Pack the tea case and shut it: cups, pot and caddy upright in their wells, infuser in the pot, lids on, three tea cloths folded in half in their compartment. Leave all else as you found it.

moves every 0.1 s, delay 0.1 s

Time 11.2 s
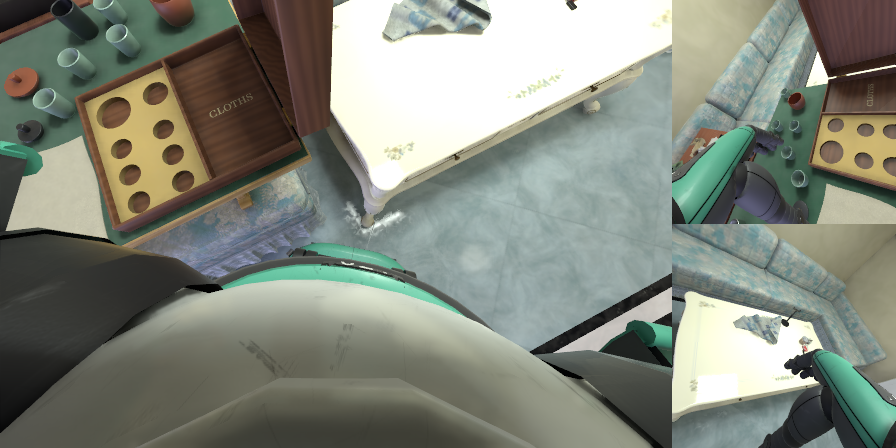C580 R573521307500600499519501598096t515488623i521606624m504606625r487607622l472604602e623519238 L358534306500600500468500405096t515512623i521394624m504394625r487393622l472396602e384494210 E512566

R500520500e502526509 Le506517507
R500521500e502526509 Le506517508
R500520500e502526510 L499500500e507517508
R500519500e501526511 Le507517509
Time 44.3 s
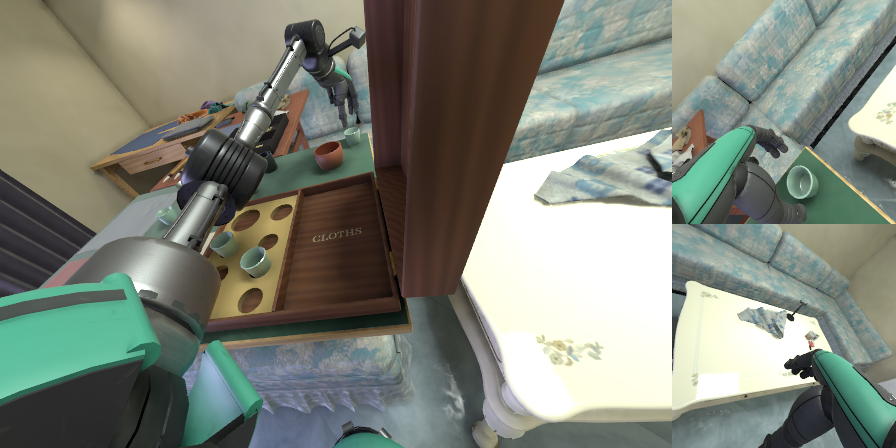C542 R585521239499600499562501578096t515488623i521606624m504606625r487607622l472604602e606528166 L491554417499600500467499406070t515495625i523411625m506411625r490460566l478461560e447531323 E542525

hold
L500504501
L499509501
L499513501
L499514501
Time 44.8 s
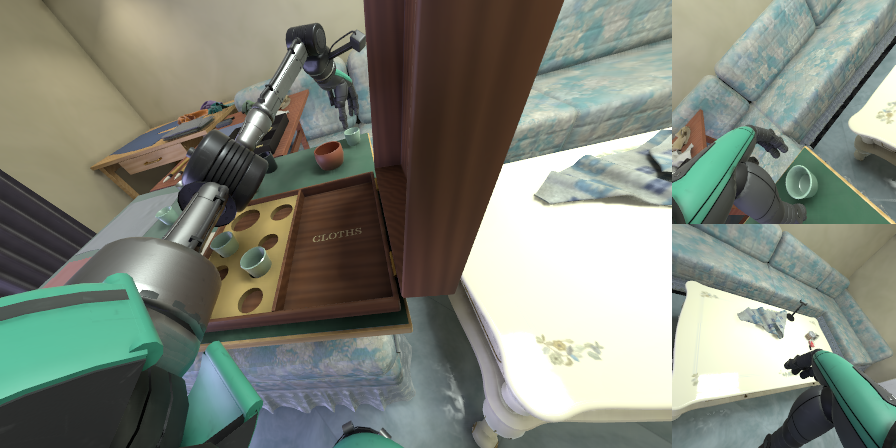C542 R585521239499600499562501578096t515488623i521606624m504606625r487607622l472604602e606528166 L491555417499600500467499406070t515495625i523411625m506411625r490460566l478461560e446532323 E542525

L500513500
L500513500
L500512500
L499510500
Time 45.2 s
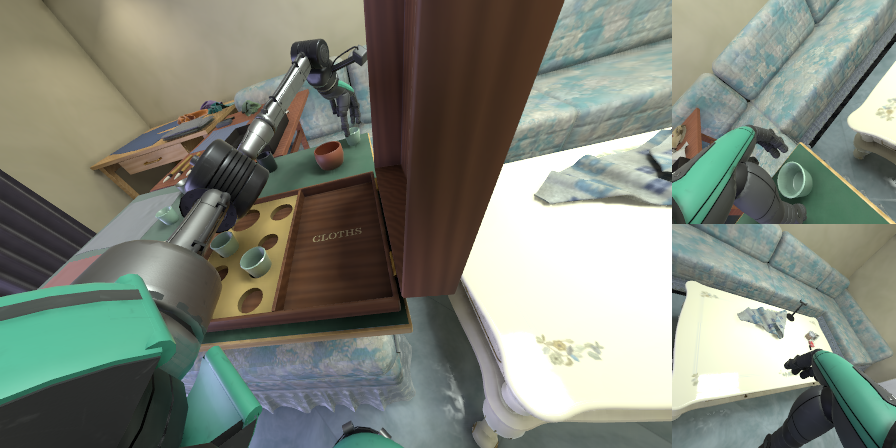C542 R585521239499600499562501578096t515488623i521606624m504606625r487607622l472604602e606528166 L491562417499600500467499406070t515495625i523411625m506411625r490460566l478461560e445535323 E542525

L499506500
hold
hold
Lt500498500i500503500m500503500
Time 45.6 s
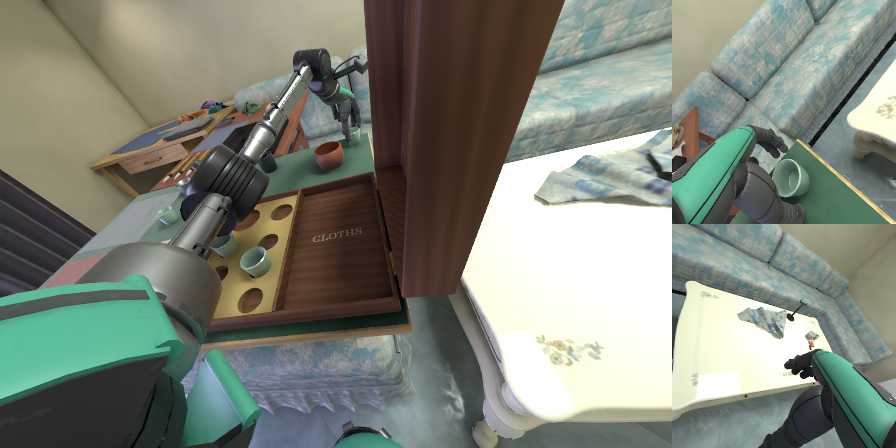C542 R585521239499600499562501578096t515488623i521606624m504606625r487607622l472604602e606528166 L491565418499600500467499405070t515495625i523411625m506411625r490460566l478461560e444537323 E542525

Lt500492500i500509500m500508500
Lt500488500i500512500m500512500
Lt500489500i500512500m500512500
Lt500490500i500512500m500512500
Lt500491500i500505500m500505500
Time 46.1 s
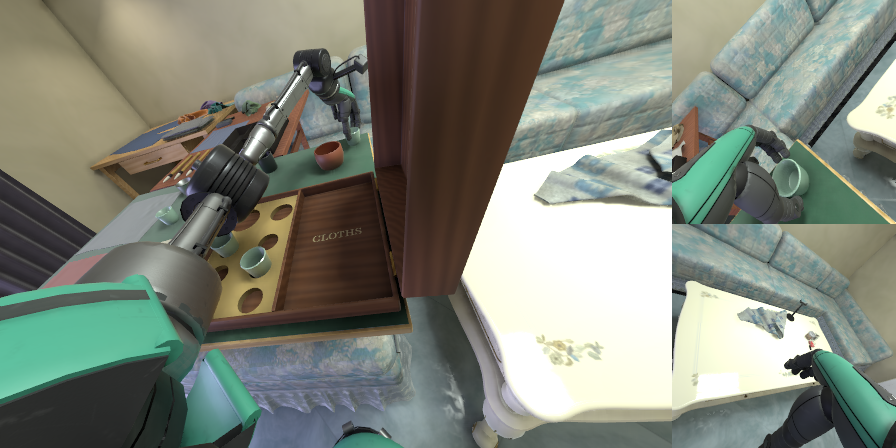C542 R585521239499600499562501578096t515488623i521606624m504606625r487607622l472604602e606528166 L491565418499600500467499405048t515485625i523422625m506422625r490460566l478461560e444537323 E542525

Lt500503500i500505500m500499500
Lt500497499i500501499m500502499l501500499
Lt501491498i500504499m500505498r500500497l501500498
Lt501484497i499505499m500507498l501500497
